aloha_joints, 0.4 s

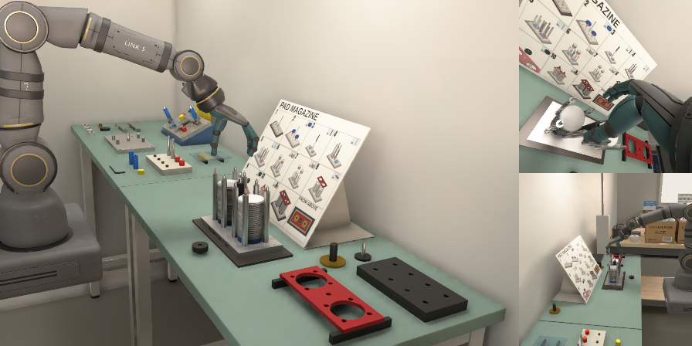R joints 0 -4 -7 113 -7 34 12, 481 -55 1048, -1 2 -100, 97 -26 -2, 69, tips 13 -2 105, 20 80 105, 5 80 105. Torso joints 526. Base. Camera 8 -1090 1340, 44 85 -29, 89 -46 3
[0.008, -0.066, -0.128, 1.981, -0.117, 0.602, 0.208, 0.86, 0.013, -0.002, 0.105, 0.020, 0.080, 0.105, 0.005, 0.080, 0.105, 0.526, 0.000, 0.000, 0.000]

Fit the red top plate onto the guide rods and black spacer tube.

[0.126, -0.013, -0.196, 1.994, -0.304, 0.568, 0.507, 0.86, 0.013, -0.002, 0.105, 0.020, 0.080, 0.105, 0.005, 0.080, 0.105, 0.526, 0.000, 0.000, 0.000]
